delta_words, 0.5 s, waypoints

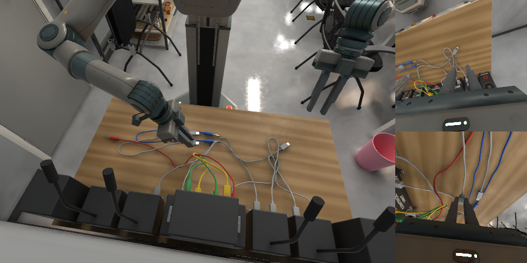R -28 632 346, 42 91 -2, 4 0 100, 17. L 376 492 387, -13 90 -41, 95 0 -31, 30. Base. Camera 693, 0 85 52, 100 0 0

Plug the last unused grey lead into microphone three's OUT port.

R left 63 up 42 near 42 cw 33 close 16 L right 0 tipaway 0 B500500500
